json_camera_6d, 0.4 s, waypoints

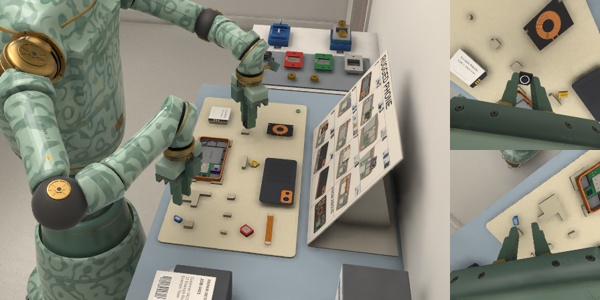R -96 99 1256, 0 78 63, 50 -54 67, 24. L 61 -78 1489, 0 78 63, 47 55 -69, 22. Base. Camera 924, 0 -78 -62
{"right": {"position": [-0.096, 0.099, 1.256], "rotation": [-0.864, -0.313, 0.395, 0.503, -0.544, 0.672], "gripper": 0.024}, "left": {"position": [0.061, -0.078, 1.489], "rotation": [0.883, -0.295, 0.365, 0.469, 0.551, -0.690], "gripper": 0.022}, "base": [0.000, 0.000, 0.000]}

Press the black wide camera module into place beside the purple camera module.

{"right": {"position": [-0.109, 0.120, 1.239], "rotation": [-0.822, -0.358, 0.443, 0.570, -0.512, 0.643], "gripper": 0.024}, "left": {"position": [0.005, -0.009, 1.409], "rotation": [0.517, -0.535, 0.668, 0.856, 0.320, -0.407], "gripper": 0.018}, "base": [0.000, 0.000, 0.000]}
